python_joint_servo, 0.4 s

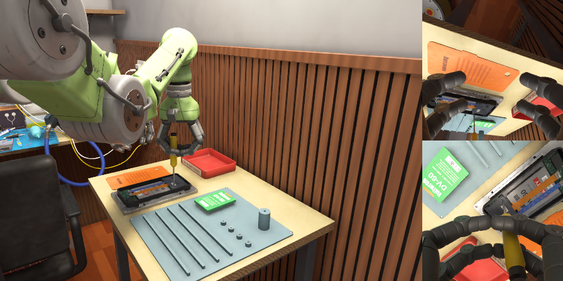R joints -35 40 -2 71 127 139 28, 525 117 926, 0 0 -100, -69 72 0, 0, tips 18 -8 131, 18 5 130, -18 7 130, -18 -7 130. L joints 30 -3 60 40 158 130 -60, 505 324 896, 9 -41 -91, 98 22 0, 60, tips 18 38 139, 18 -38 139, -18 -38 138, -18 38 138. Torso joints 769. Base. Camera 116 -478 1218, 61 72 -34, 76 -65 0
right.servo_j([-0.616, 0.694, -0.028, 1.231, 2.214, 2.423, 0.493])
right.gripper.move(0.000)
right.move_thumb(0.018, -0.008, 0.131)
right.move_index(0.018, 0.005, 0.130)
right.move_middle(-0.018, 0.007, 0.130)
right.move_ring(-0.018, -0.007, 0.130)
left.servo_j([0.519, -0.048, 1.044, 0.692, 2.754, 2.261, -1.044])
left.gripper.move(0.060)
left.move_thumb(0.018, 0.038, 0.139)
left.move_index(0.018, -0.038, 0.139)
left.move_middle(-0.018, -0.038, 0.138)
left.move_ring(-0.018, 0.038, 0.138)
torso.move(0.769)
base.move(0.000, 0.000, 0.000)

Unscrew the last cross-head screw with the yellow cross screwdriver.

right.servo_j([-0.600, 0.678, -0.025, 1.256, 2.192, 2.452, 0.700])
right.gripper.move(0.011)
right.move_thumb(0.018, -0.014, 0.131)
right.move_index(0.018, 0.014, 0.131)
right.move_middle(-0.018, 0.016, 0.131)
right.move_ring(-0.018, -0.016, 0.131)
left.move_middle(-0.018, -0.038, 0.139)
left.move_ring(-0.018, 0.038, 0.139)
